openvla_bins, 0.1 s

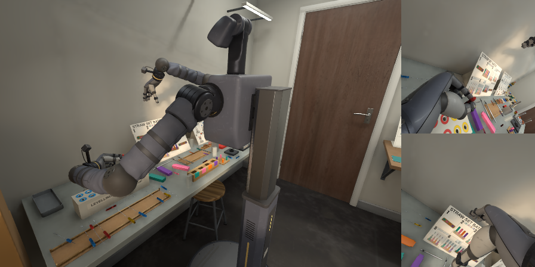R -294 -197 1088, -1 95 32, -76 -21 61, 96, tips 15 -12 123, 21 106 124, 4 106 125, -13 107 122, -28 104 102. L -398 119 930, 76 -3 65, 65 21 -74, 0, tips 15 -34 124, 16 -55 126, 6 -44 71, -10 -40 64, -21 -39 58. Base. Camera 603, 1 -95 -32

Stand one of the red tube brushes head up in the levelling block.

128 128 128 128 128 128 255 128 128 128 128 128 128 128 128 128 128 128 128 128 128 128 128 135 130 128 128 128 0 128 128 128 128 128 128 128 128 128 128 128 128 128 128 128 128 128 128
